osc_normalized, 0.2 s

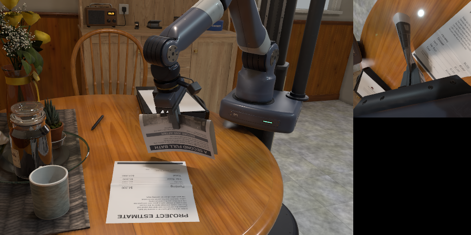R 531 -112 146, -30 11 -95, 95 10 -29, 2. Camera 1298 229 517, -84 -38 -39, -43 90 6

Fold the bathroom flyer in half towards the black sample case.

[-0.225, 0.027, -0.029, 0.020, 0.141, -0.169, 1.00]
